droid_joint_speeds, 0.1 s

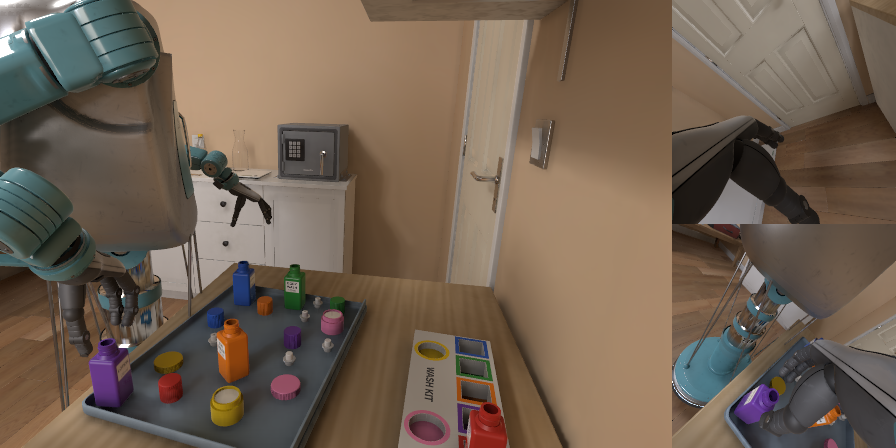R joints -63 -1 56 131 87 -91 -105, 3 -352 118, 0 0 -100, 46 89 0, 57, tips 15 11 124, 21 82 125, 4 83 125. L joints -25 52 -4 117 21 -45 35, 336 369 44, 0 0 -100, -100 0 0, 96, tips 15 12 123, 21 -106 124, 4 -106 125. Torso joints 381. Base. Camera 111 -915 419, 37 89 -28, 93 -38 2

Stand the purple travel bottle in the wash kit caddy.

[0.07, 0.03, -0.13, -0.09, -0.13, 0.03, -0.10, 0.42, 0.000, 0.018, 0.000, 0.000, -0.015, 0.000, 0.000, -0.015, 0.000, 0.00, 0.00, 0.00, 0.00, 0.00, 0.00, 0.00, 0.00, 0.000, 0.000, 0.000, 0.000, 0.000, 0.000, 0.000, 0.000, 0.000, 0.000, 0.000, 0.000, 0.00]
